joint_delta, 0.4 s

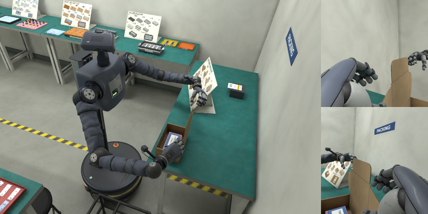R joints 46 38 -20 69 120 -80 -36, 587 -210 1036, -19 77 -61, 57 59 56, 49, tips 14 15 124, 21 79 125, 4 79 125, -13 79 121, -27 81 109. L joints 38 43 -25 83 126 -55 -34, 594 178 1037, 0 -85 -53, -68 39 -62, 50, tips 15 -14 124, 21 -79 126, 4 -79 125, -13 -80 122, -27 -82 109. Torso joints 679. Base. Camera 800 -969 1956, -28 71 -65, 92 40 5

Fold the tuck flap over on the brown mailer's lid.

R558411524302545442399499t500500500i500499500m500500500r500499500l500500500 L498450532430555429422501t500500500i500500500m500500500r500500500l500500500 B500500500
